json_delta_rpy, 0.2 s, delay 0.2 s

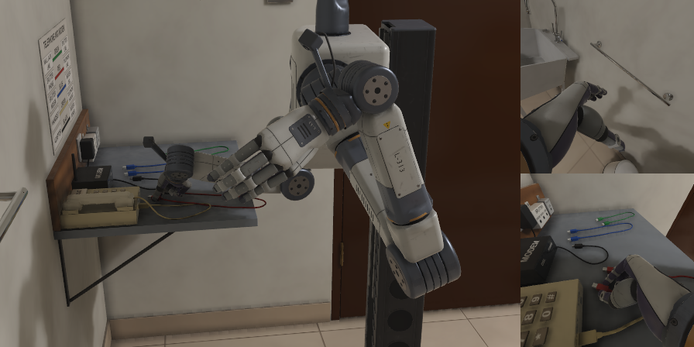R 494 -284 794, 56 -20 -80, -34 -94 0, 2, tips 16 33 124, 16 58 126, 7 44 68, -10 40 60, -20 39 54. L 241 502 1167, 72 -39 -57, -43 -90 8, 96, tips 15 12 123, 21 -106 124, 4 -106 125, -13 -107 122, -28 -104 102. Base. Camera 202 1430 1499, 0 -94 -35, -100 0 -2

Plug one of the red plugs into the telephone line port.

{"right": {"position": {"x": -2.0, "y": 2.8, "z": 12.0}, "rotation": {"roll": -0.1, "pitch": -0.1, "yaw": 5.6}, "grip": 0.00, "thumb": {"thumb_x": -0.7, "thumb_y": -4.8, "thumb_z": 1.8}, "index": {"index_x": -1.5, "index_y": 4.5, "index_z": 2.1}, "ring": {"ring_x": 0.3, "ring_y": 0.3, "ring_z": -1.0}, "little": {"little_x": -0.5, "little_y": 1.1, "little_z": -0.6}}}
